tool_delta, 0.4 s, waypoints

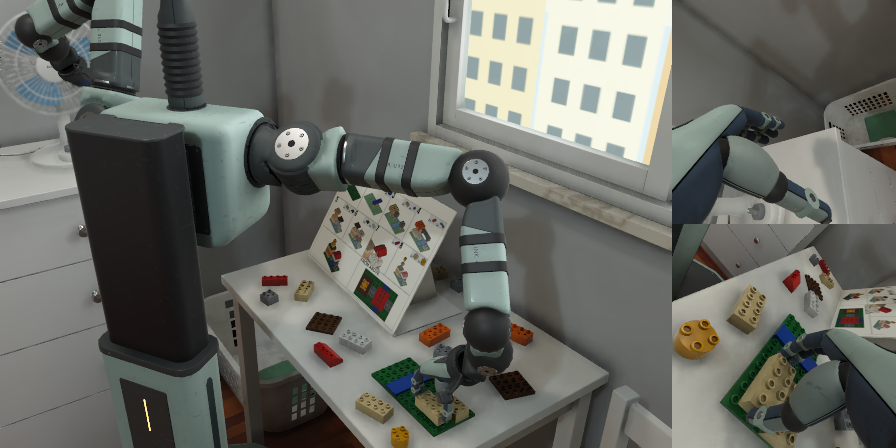R 161 752 828, -2 100 1, -52 -2 85, 58, tips 13 5 104, 20 76 105, 6 76 105, -8 36 47. L -562 387 1424, 0 100 0, -41 0 -91, 81, tips 13 10 103, 18 -89 104, 3 -90 105, -11 -90 102. Base. Camera 792, -1 43 90, 100 1 0

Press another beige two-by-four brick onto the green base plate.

R494499506500498499485t501520498i499490500m500489499r500500500 L500500500 B500500500
